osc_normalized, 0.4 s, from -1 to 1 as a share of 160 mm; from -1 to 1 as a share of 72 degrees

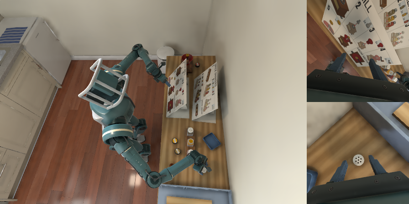R 548 -456 862, 30 -30 -91, -70 -72 1, 64. L 419 160 1103, 42 -7 -90, 41 -87 27, 70. Base. Camera 296 -589 2192, 0 49 -87, 98 -18 -10

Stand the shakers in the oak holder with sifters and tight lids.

[0.010, -0.003, -0.059, -0.007, -0.001, 0.000, -0.17, 0.000, 0.000, 0.000, 0.000, 0.000, 0.000, -0.27, 0.000, 0.000, 0.000]
